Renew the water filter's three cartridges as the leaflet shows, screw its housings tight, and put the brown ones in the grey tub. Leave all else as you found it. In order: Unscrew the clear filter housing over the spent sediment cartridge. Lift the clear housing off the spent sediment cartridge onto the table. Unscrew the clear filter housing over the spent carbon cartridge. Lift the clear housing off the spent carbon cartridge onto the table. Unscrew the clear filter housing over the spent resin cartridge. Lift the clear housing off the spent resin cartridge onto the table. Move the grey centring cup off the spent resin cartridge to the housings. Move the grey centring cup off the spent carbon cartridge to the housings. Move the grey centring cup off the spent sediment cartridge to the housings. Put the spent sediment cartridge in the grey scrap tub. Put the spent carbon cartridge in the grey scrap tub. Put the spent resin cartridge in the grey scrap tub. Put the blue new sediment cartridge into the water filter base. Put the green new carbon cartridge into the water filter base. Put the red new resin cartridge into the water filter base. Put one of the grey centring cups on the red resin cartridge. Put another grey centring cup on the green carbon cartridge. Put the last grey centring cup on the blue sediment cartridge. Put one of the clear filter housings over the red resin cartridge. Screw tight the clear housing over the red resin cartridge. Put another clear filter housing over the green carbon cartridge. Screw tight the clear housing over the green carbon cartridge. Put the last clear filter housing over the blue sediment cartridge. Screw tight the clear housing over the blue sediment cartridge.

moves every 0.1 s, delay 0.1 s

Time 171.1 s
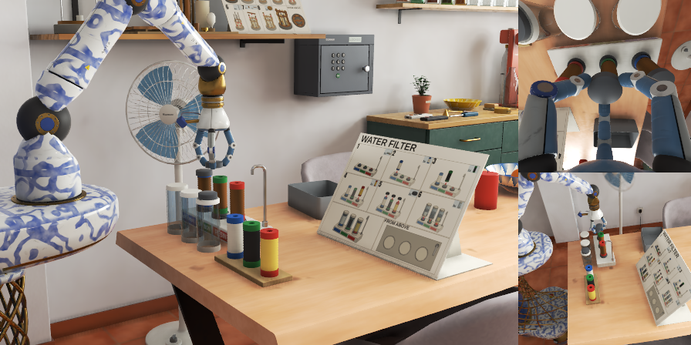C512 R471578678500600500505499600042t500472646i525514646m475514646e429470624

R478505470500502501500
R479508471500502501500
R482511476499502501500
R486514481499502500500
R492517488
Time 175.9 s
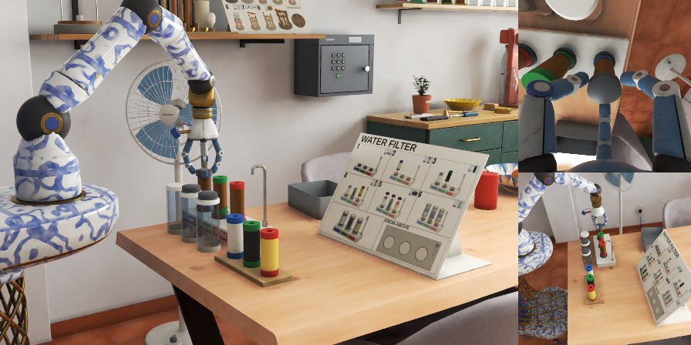C512 R464588704500600501485499599046t500469646i527515646m473516647e435482640

R500493500t500501499i498499499m503498499
R500486500t500506498i492495497m508495497
R499481498t500510496i487492495m514491494
R497479496t500511497i486492495m514491494
R492484490t500511496i487493495
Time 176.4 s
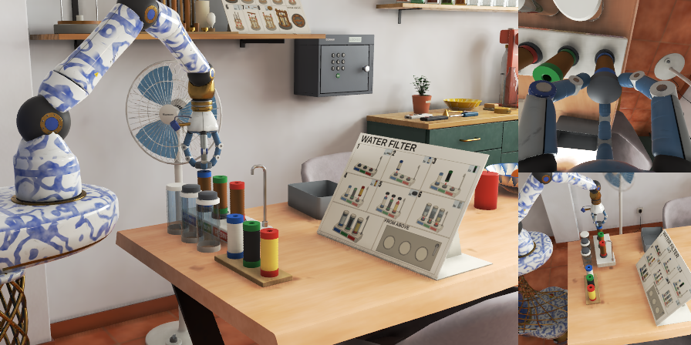C512 R463580703500600501485499599042t500470646i525514646m475515646e433478638

R488490483
R484496475
R480500470
R479504470499501501500
R480508472
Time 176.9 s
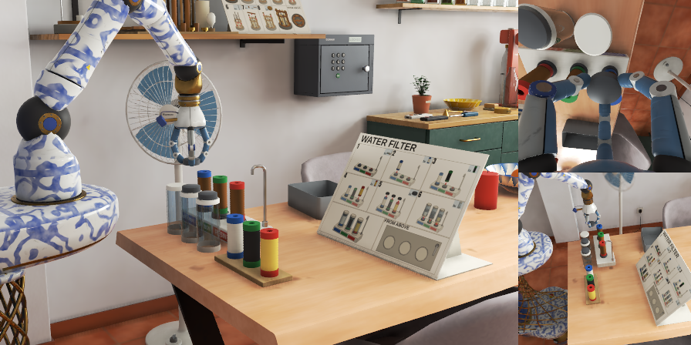C512 R454579689500600501486499599042t500471646i525514646m475515646e425469629

R483512476
R487514480500501500500
R492516488
R495518494
R498516498
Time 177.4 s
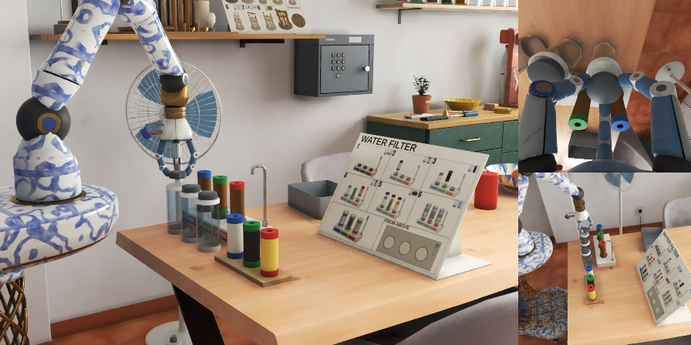C512 R448587681500600501487499599042t500471646i525514646m475515646e423468627

R500512499
R500507500
R500502500
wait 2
Rt500505499i494496498m507495498
Rt500499500i499500500m501500500
R500501500500499500500i501500500m499500500
R500500500t500499500i501501500m499501500
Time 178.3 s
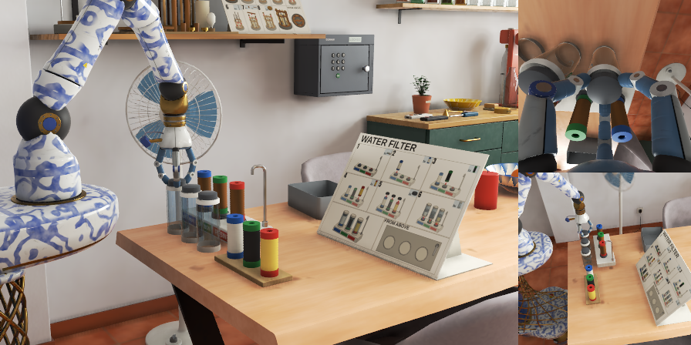C512 R448590680500600501487499599044t500470646i526514646m474515646e425469628

R500494500t500498500i502501500m498501500
R501487500t500497500i502501500m498501500
R501480500t500495500i505503500m495502500
R501477502
R506480509
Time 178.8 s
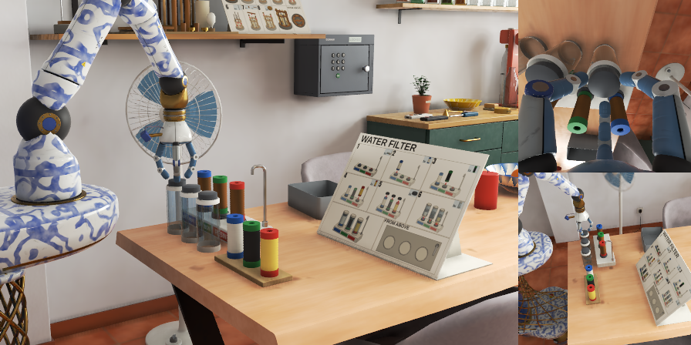C512 R448584681500600501486499599052t500465646i529517646m470517646e421466625

R511485515
R515491521
R517495526e517513512
R522499532
R525502535
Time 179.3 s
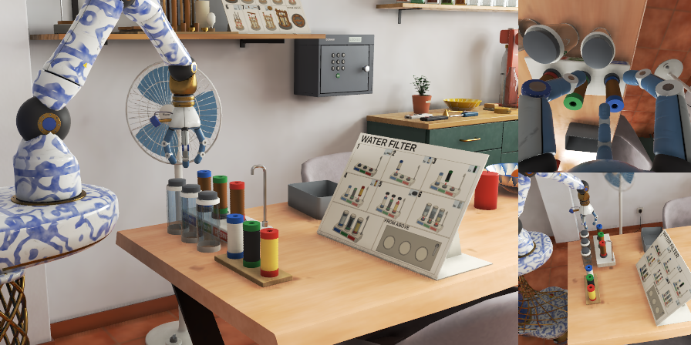C512 R455578691500600501486499599057t500464646i532518646m468518646e428472631

R522506531t500499501i501501501
R516507523
R508505512
R502502504
R500500500
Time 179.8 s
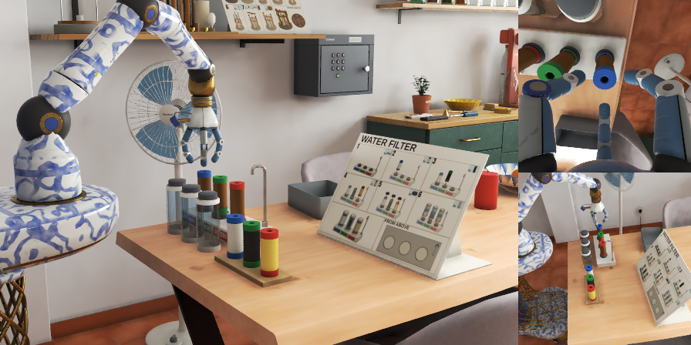C512 R464580704499600500486500599059t500463647i533519647m468518646e434479638

hold
R500502499t500503500i497498500m502499500
R500510500499500500500t500504499i495497499m504498499
R501518500t500514496i483490494m516491495
R501521500t500501500i498499500m501500500
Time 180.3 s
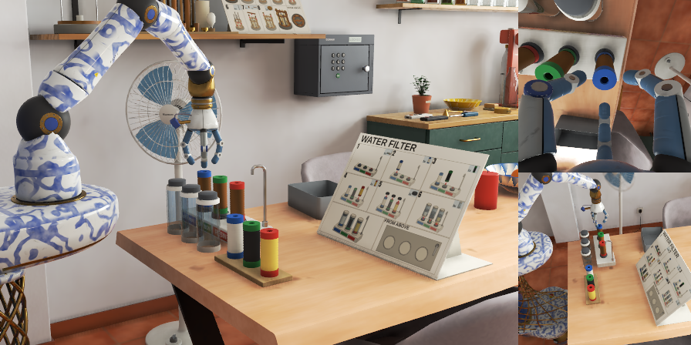C512 R464583704500600500486500599052t500466646i529517646m471517646e435481640

R500520500t500509498i489494497m510494497
R499516500t500495502i507504503m494503503
R500511500m496502502
R500506499i508504502m493504502
Ri503502501m497502501
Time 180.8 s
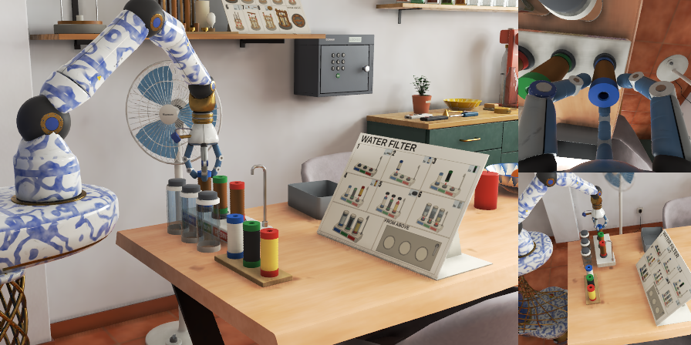C512 R464592704500600500486500599046t500468646i527516647m473515646e437484642

hold
R500499500
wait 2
R500500500500499499500t500505500i495497500m505497500
hold
R500499500t500505500i495497500m505497500
